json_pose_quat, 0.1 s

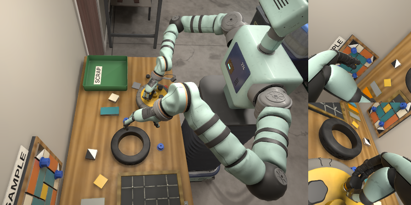R 423 -57 1007, -1 -1 -100, 75 66 -1, 21, tips 13 23 104, 21 57 106, 5 57 105. L 488 278 1310, 0 0 -100, -100 0 0, 81, tips 13 10 103, 20 -89 104, 5 -89 105. Base. Camera 523 581 1898, -11 -55 -83, -99 7 9
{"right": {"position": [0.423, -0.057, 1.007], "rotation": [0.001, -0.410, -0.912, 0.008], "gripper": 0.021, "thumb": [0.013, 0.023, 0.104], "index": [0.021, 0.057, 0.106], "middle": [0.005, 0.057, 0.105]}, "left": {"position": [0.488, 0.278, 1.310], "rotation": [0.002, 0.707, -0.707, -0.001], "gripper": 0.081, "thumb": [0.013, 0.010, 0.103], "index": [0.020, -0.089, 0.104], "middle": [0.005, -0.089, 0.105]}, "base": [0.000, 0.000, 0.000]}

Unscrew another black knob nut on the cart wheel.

{"right": {"rotation": [0.004, -0.195, -0.981, 0.005], "gripper": 0.007, "thumb": [0.014, 0.034, 0.101], "index": [0.019, 0.048, 0.103], "middle": [0.005, 0.050, 0.103]}, "left": {"rotation": [0.002, 0.707, -0.707, 0.000]}}
